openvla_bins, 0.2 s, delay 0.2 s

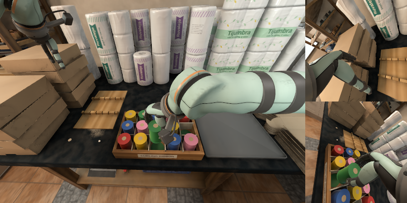R 10 81 365, 5 76 65, -68 -45 58, 41, tips 13 13 104, 18 67 105, 3 67 105. L -336 -139 410, 5 76 65, 72 43 -55, 81, tips 12 10 103, 18 -89 104, 3 -90 105. Base. Head 14 29. Camera 448, -5 -75 -65

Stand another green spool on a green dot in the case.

129 135 134 128 128 128 82 129 130 128 128 126 128 129 127 128 128 128 128 128 128 128 255 128 128 128 128 128 128 128 128 128 128 128 128 128 128
